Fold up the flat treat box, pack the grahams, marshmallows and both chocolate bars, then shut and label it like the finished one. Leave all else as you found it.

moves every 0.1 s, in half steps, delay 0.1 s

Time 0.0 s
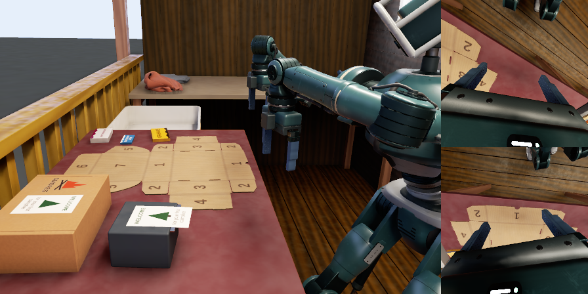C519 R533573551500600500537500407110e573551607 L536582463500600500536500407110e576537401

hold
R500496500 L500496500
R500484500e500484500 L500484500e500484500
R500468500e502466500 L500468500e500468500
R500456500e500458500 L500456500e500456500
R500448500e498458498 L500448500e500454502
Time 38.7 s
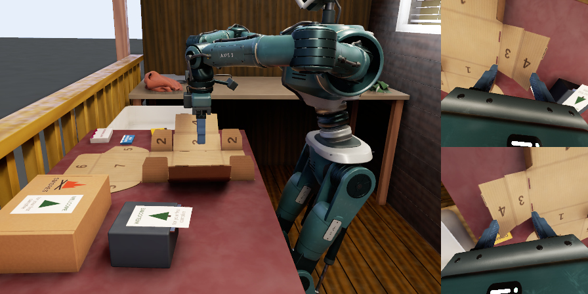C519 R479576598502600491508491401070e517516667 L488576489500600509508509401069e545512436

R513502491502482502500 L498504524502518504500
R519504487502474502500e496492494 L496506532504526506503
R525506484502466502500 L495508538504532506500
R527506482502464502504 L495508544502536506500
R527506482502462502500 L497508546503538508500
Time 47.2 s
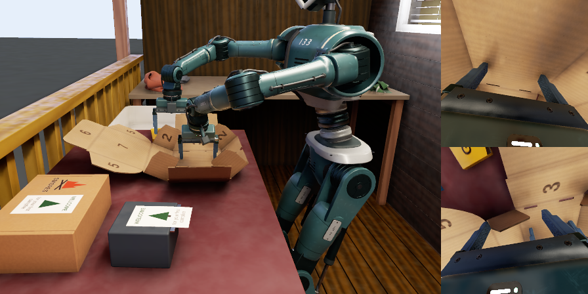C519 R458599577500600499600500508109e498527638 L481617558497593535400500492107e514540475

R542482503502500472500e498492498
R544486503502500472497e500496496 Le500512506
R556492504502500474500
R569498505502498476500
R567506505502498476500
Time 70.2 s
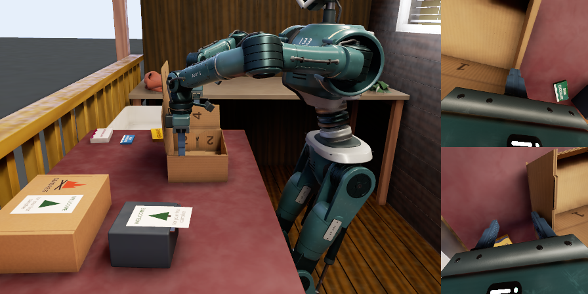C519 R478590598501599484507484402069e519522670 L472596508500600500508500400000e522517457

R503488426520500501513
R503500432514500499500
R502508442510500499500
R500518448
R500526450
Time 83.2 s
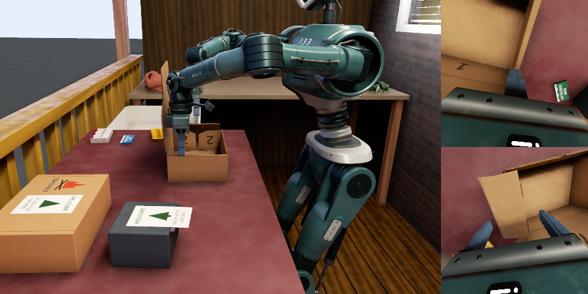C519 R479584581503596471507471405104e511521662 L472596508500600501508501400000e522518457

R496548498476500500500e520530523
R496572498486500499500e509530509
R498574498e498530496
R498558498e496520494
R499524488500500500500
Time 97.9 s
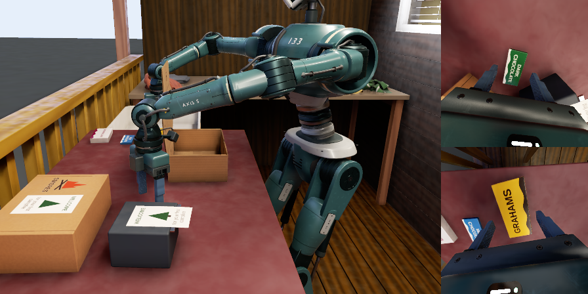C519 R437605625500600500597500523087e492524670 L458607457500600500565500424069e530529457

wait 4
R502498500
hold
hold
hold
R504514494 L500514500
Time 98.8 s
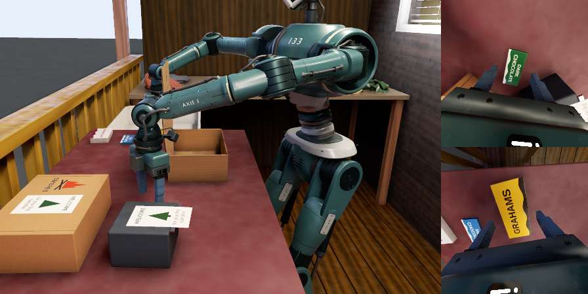C519 R437605625500600500597500523087e492524670 L458607457500600500566500424069e530529457

R505528490 L502528500
R503540492 L502538500
R500542498 L500538500
R500538500 L498534502
R498528500500500500497 L498526502500500500497
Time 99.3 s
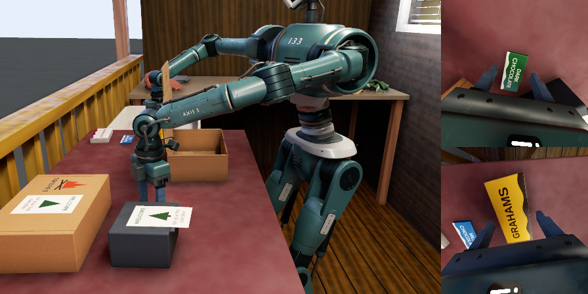C519 R438612623500600500597500523087e490526668 L459614457500600500566500425069e529533459

R500518500 L500516500
R500510500500500500497 L500508498500500500497e496498504
R500504500500500500497 L500504500500500500497
R500500500500500500497
R500500500500500500497 L500500500500500500497
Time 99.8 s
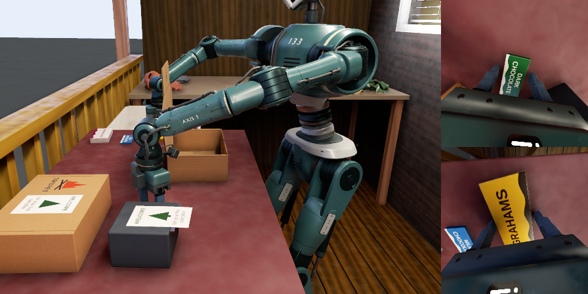C519 R438617623500600500597500523081e489528667 L458618457500600500566500424063e528535460

R500500500500500500497
R500500500500500500497 L500500500498500500497
R500500500500500500497
R500500500500500500497 L500500500500500500497
R500500500500500500497
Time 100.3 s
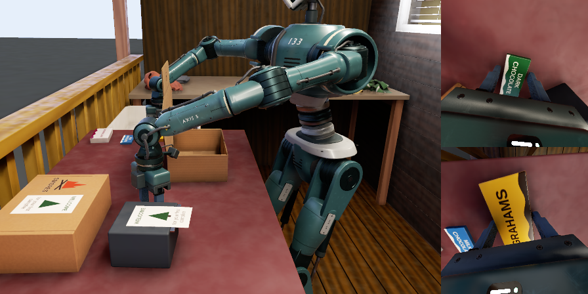C519 R438617623500600500597500523074e489528667 L458618457500600499566500424057e528535460

R500500500500500500497 L500500500500500500497
R500500500500500500497
R500500500500500500497 L500500500500500500497
R500500500500500500497
R500500500500500500497 L500500500500500500497
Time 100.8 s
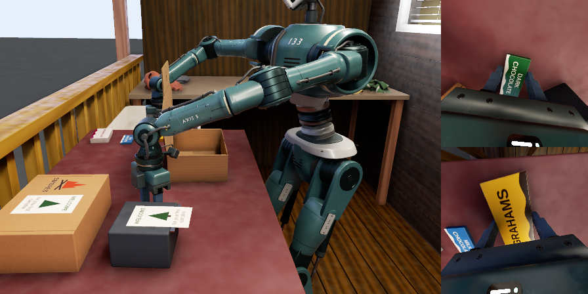C519 R438617623500600500597500523070e489528667 L458618457500600500565500424048e528535460

R500500500500500500497
R500500500500500500497 L500500500500500500497
R500500500500500500497
L500500500500500500497
R500500500500500500497 L500500500500500500497
L500500500500500500497
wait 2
R500486500e500488502 L500488500500500500497
R500468500 L500472500
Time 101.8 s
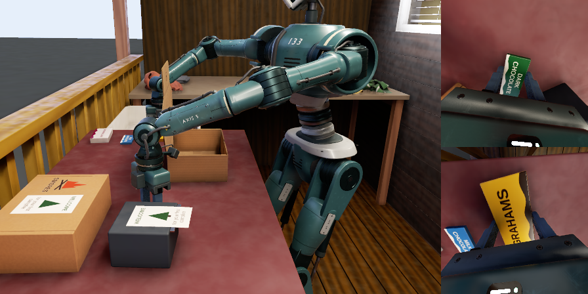C519 R438617623500600500597500523070e489528667 L458618457500600500565500424044e528535460

R500442500 L502446500
R500418500 L502424500
R502400498 L500404500
R508396497500502500500 L504400504500502500500e513440485
R532418492500514500500 L525412512500510500500
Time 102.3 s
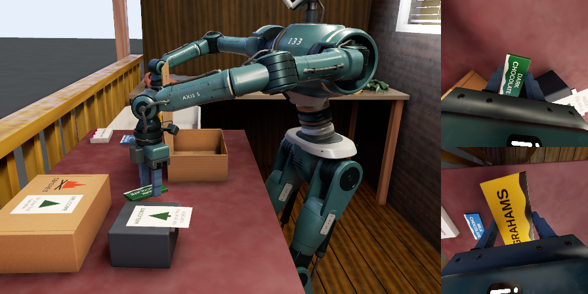C519 R438597623500600500597500523070e492523670 L458599457500600500565500424044e531526456

R557446484500528500500 L550432525500518500500
R575474479500536498500 L573464539500528498500
R579492476500538498500 L584488550500534498500
R579502478500540498500 L580502561500538498500e548482469
R581502478500540498500 L569502571502538500500e531484482
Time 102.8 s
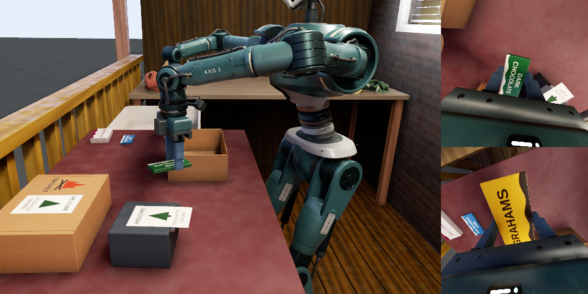C519 R454587619500600500600500495070e500522677 L475587466500600499547499412044e543515446

R581500476500540500500 L556504584502538500500e512488495
R579500476498540500500 L542504591500536498500
R574502475498538498500 L528504590500534498500
R568502469500538498500 L520502583500530500500
R557500462500540498500 L514504561500522500500
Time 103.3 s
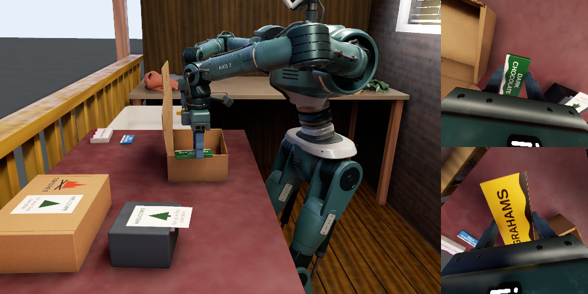C519 R475587612499600500592501460070e506524681 L486588489500600500515500401044e545511446

R549500456500540498500e473486480 L509502537500514500500
R539500449500540498500e458480471 L503502518
R528500442500540498500e447480460 L500500504
R517500435500540498500e438480446 L500500498502500498500
R507500429500540500500
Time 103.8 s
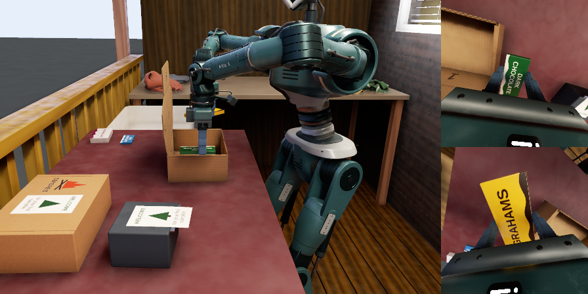C519 R486587599500600501571500430070e497521674 L488588496500600499506499400044e541511448

R499500424500540500500
R492500420498538500500
R488498419498538500500 L500500500
R488498417500540500500
R488500417500540500500e460486411
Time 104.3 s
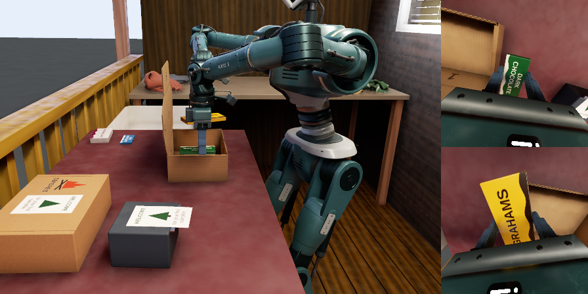C519 R484587578500600501542501409070e480516654 L488588496500600500506500400044e541511448

R488500419498538500500
R489500425498536500500
R491502432498532500500
R495508454500522500500
R496512476500512500500
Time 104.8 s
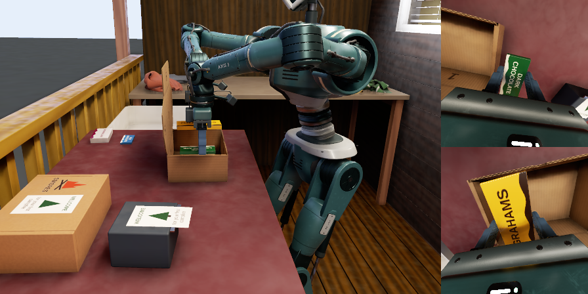C519 R482588558500600500510500401070e471515632 L488588496500600500506500400044e542512448

R497510492
hold
hold
hold
R500516502
R498536502
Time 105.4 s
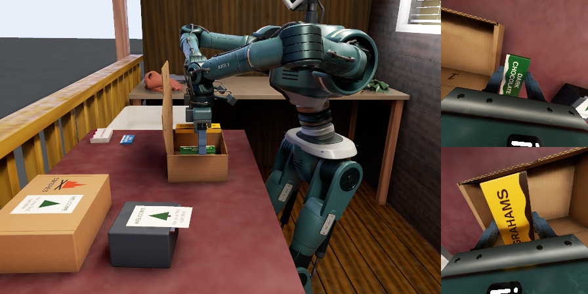C519 R481589556500600501507500400070e471516628 L488588496500600500506500400044e542512448

R498568502
R498592502e495544484
R498592502e495542484
R500576500
R500552500
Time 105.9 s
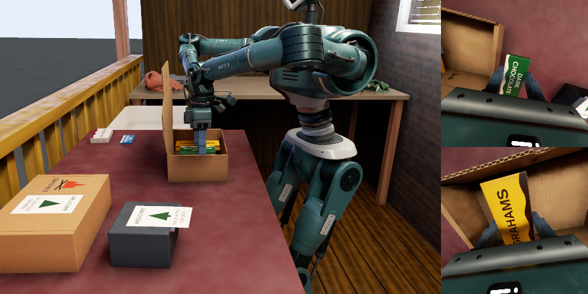C519 R481608557500600501507501400070e470525626 L488588496500600500506500400044e542512448

R500532500
R500514500
R500508500500500500515
R500502500
R500498500
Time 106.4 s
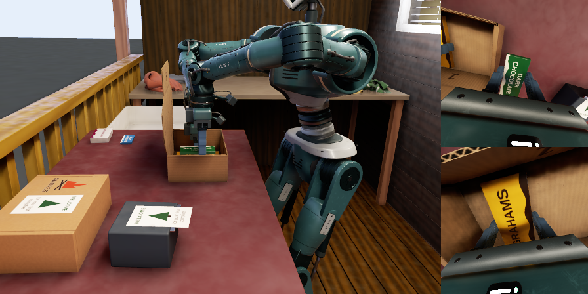C519 R481616557500600500507500400074e469530624 L488588496500600500506500400044e541511448

R500496500
hold
hold
hold
R500488500
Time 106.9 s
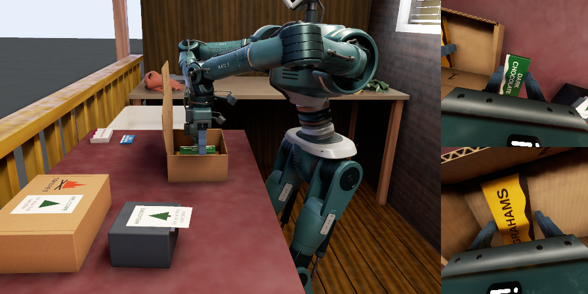C519 R481616557500600500507500400085e469530624 L488588496500600500506500400044e541511448

R500470500
R500444500
R502422500e501454516 L500500502
R502404500e505444516 L499500512
R501400508500498500500e508446524 L498500528
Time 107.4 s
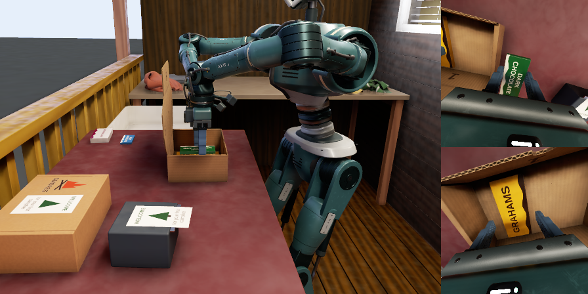C519 R481602557500600500507500400085e470524627 L488588496500600500506500400044e541511448

R499422540500488500500e516460553 L500500552
R495450575500478500497 L495494575
R497480600500470500500 L497500594
R495494607500468500500 L495498603e444492564
R494500609502468500500 L495500599
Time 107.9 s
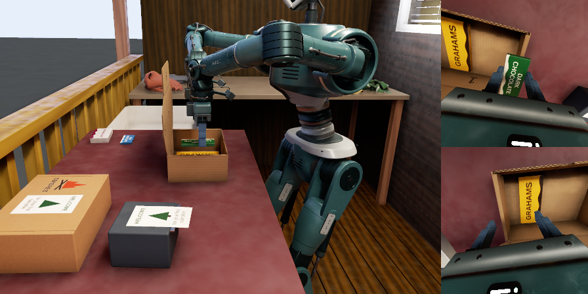C519 R481587573500600499524499403082e475515644 L487588515500600500506500400044e533511456

R494502609502466500500 L496504584
R491502607502466500500 L498512554
R485500603502464500497 L500514526
R472500588500462500500 L501510508
R457500571500462500497
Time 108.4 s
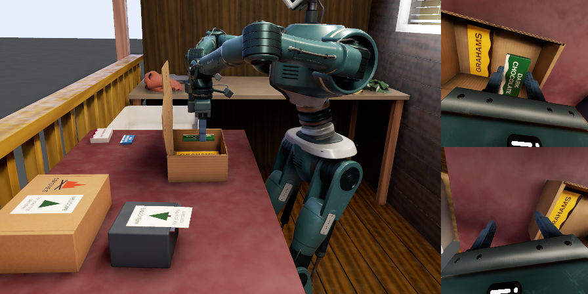C519 R478587601500600500554500416079e494520672 L487590530500600500507500400044e523512469

R441500550502462500500 L498500500
R430500533502462500497
R419500516502462502500e479488483
R412500504500462502500e464480468
R406500497500462502500e457486463
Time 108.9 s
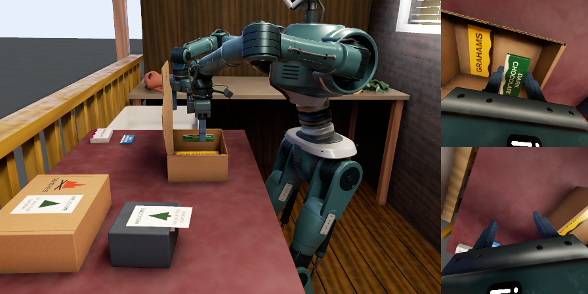C519 R460587611500600500579500439075e499522676 L486590530500600500506500400044e523512469

R403500493500462502497e455490457
R405500493502460502500e455490453
R403498493500460502500e454494449
R403498491500462500500e454498443
R403500493500462502500e456496439
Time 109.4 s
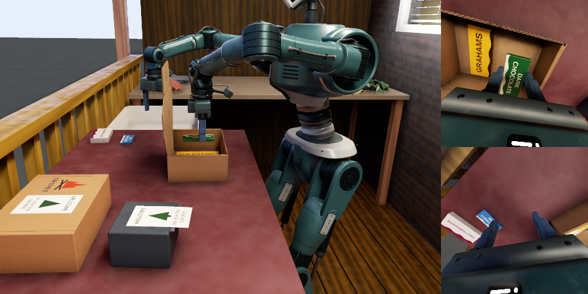C519 R434587610501600500596499471072e487519664 L486590530500600500506500400044e523512469

R403500493500462502500
R405502493500462502497
R415522492500466502500
R427546493502472502500
R458570497502482502500
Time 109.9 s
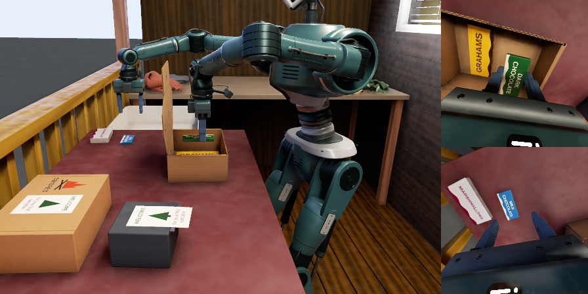C519 R410590608501600500600499503069e475521646 L486590530500600500506500400044e523512469

R486580499
R498566502
R500542500
R500520500
R500506500
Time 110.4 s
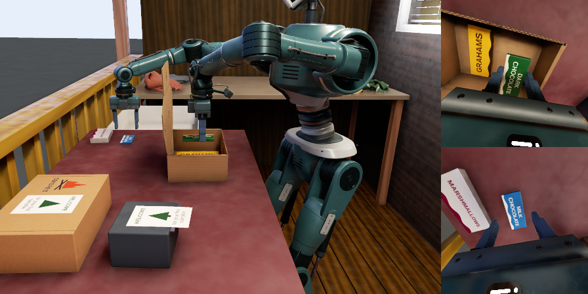C519 R406606608500600500600500509069e472530638 L486590530500600500506500400044e523512469

hold
hold
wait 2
L500516500
L498536500
L496568500
